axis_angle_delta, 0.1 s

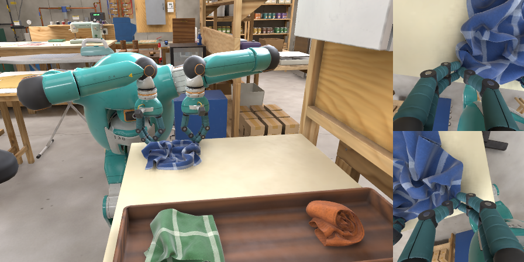R 352 82 828, 0 1 -100, -38 -92 0, 0, tips 0 -7 146, 12 4 147, -12 5 147. L 362 230 828, 0 0 -100, 5 -100 0, 0, tips 0 7 145, 12 -4 147, -12 -4 147. Base. Camera 1220 83 1219, -91 16 -39, 18 98 -1

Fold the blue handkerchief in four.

right position: 0.0 0.0 2.7; rotation: 0.77 -0.45 -0.46 0.1; thumb: 0.0 1.4 -0.6; index: 0.0 -1.2 -0.5; middle: 0.0 -1.2 -0.5
left position: 0.0 0.0 2.6; rotation: 0.73 -0.45 0.51 0.1; thumb: 0.0 -1.3 -0.6; index: 0.0 1.0 -0.4; middle: 0.0 1.1 -0.5
base: 0.0 0.0 0.0
